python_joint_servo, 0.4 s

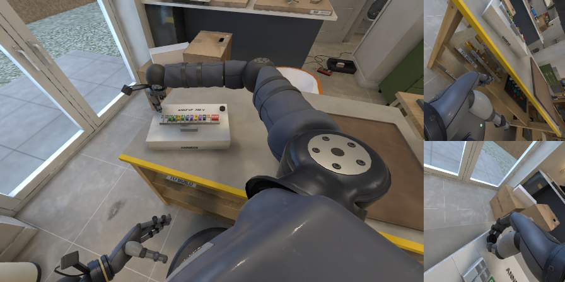R joints 80 43 -87 86 51 -66 63, 664 -245 80, 0 1 -100, 98 -21 -1, 17, tips 15 30 124, 24 62 125, 6 62 125, -10 42 56, -22 41 51. L joints -20 20 -13 127 76 -76 35, 236 10 23, -60 -78 -18, -76 49 42, 96, tips 15 12 123, 21 -106 124, 4 -106 125, -13 -107 122, -28 -104 102. Torso joints 581. Base. Head -43 53. Camera 105 -51 545, 44 -41 -80, -68 -73 0
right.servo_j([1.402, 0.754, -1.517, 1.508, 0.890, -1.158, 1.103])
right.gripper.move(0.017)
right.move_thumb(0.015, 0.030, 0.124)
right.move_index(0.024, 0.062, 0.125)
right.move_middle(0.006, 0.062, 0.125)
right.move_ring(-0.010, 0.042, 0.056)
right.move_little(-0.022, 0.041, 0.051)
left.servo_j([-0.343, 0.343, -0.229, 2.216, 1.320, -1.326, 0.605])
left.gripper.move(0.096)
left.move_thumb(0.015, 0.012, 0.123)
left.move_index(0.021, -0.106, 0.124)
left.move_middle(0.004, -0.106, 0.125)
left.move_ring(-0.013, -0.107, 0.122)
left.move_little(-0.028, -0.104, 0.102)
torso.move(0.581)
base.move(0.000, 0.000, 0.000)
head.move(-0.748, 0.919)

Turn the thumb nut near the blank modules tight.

right.servo_j([1.401, 0.480, -1.487, 1.250, 0.800, -1.712, 1.825])
right.gripper.move(0.002)
right.move_thumb(0.017, 0.045, 0.119)
right.move_index(0.023, 0.056, 0.123)
right.move_middle(0.006, 0.051, 0.121)
right.move_ring(-0.011, 0.042, 0.056)
right.move_little(-0.021, 0.041, 0.051)
left.servo_j([-0.342, 0.343, -0.229, 2.218, 1.320, -1.327, 0.608])
torso.move(0.580)
head.move(-0.747, 0.919)
